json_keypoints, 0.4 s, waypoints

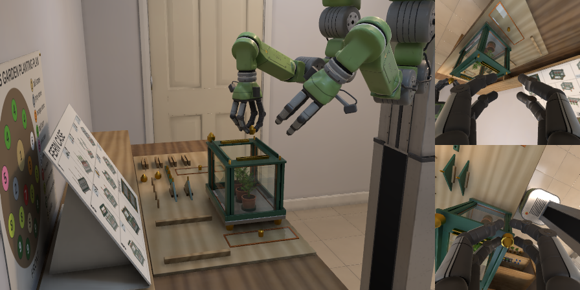R 489 -1 228, -2 4 -100, -92 -39 1, 8, tips 18 -13 144, 18 11 144, -18 17 146, -18 -17 146. L 499 353 324, 49 -41 -77, 64 77 0, 34, tips 18 25 146, 18 -25 147, -18 -25 147, -18 25 147. Base. Camera 895 1278 550, -22 -94 -27, -97 23 -1
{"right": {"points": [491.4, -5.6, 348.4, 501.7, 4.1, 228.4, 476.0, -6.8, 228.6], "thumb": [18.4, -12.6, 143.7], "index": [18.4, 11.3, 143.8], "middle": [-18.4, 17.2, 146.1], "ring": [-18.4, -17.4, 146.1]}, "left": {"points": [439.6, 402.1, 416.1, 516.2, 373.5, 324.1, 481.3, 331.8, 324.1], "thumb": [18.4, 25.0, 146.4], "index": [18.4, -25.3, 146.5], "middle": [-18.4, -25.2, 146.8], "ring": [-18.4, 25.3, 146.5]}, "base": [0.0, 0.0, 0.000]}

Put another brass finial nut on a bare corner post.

{"right": {"points": [487.5, 8.4, 351.0, 493.9, 18.4, 231.2, 475.8, 9.9, 231.2], "thumb": [18.6, 3.4, 135.6], "index": [18.4, -11.2, 131.6], "middle": [-18.4, -14.3, 129.2], "ring": [-18.4, 13.7, 129.6]}, "left": {"points": [439.9, 401.8, 416.2, 516.4, 373.3, 324.1, 481.4, 331.4, 324.2], "thumb": [18.4, 25.1, 146.4], "index": [18.4, -25.6, 146.1], "middle": [-18.4, -25.6, 146.1], "ring": [-18.4, 25.2, 146.2]}, "base": [0.0, 0.1, 0.000]}
